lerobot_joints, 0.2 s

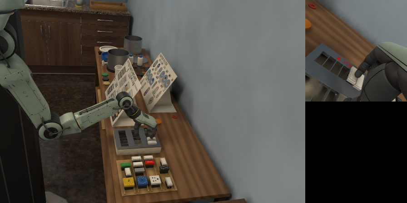R joints -79 15 97 -7 -74 11, 203 586 78, 1 2 -100, 39 92 2, 33, tips 20 20 148, 20 91 150, 8 53 89, -13 48 79. Torso joints 628. Base. Camera 1085 -116 927, -67 55 -49, 58 81 12
{"j1.pos": -78.8, "j2.pos": 14.5, "j3.pos": 96.6, "j4.pos": -7.4, "j5.pos": -73.9, "j6.pos": 11.4, "grip.pos": 28, "thumb_x.pos": 19.6, "thumb_y.pos": 19.9, "thumb_z.pos": 148.5, "index_x.pos": 19.7, "index_y.pos": 90.9, "index_z.pos": 149.7, "middle_x.pos": 7.6, "middle_y.pos": 52.6, "middle_z.pos": 88.5, "ring_x.pos": -13.3, "ring_y.pos": 48.5, "ring_z.pos": 79.1, "t1.pos": 627.6, "forward.pos": 0.0, "left.pos": 0.0, "turn_left.pos": 0.0}

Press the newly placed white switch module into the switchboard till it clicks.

{"j1.pos": -78.8, "j2.pos": 14.4, "j3.pos": 94.4, "j4.pos": -7.5, "j5.pos": -72.4, "j6.pos": 11.7, "grip.pos": 29, "thumb_x.pos": 19.6, "thumb_y.pos": 19.4, "thumb_z.pos": 148.5, "index_x.pos": 19.7, "index_y.pos": 92.0, "index_z.pos": 150.0, "middle_x.pos": 7.5, "middle_y.pos": 52.8, "middle_z.pos": 88.9, "ring_x.pos": -13.3, "ring_y.pos": 48.2, "ring_z.pos": 79.4, "t1.pos": 627.2, "forward.pos": 0.0, "left.pos": 0.0, "turn_left.pos": 0.0}
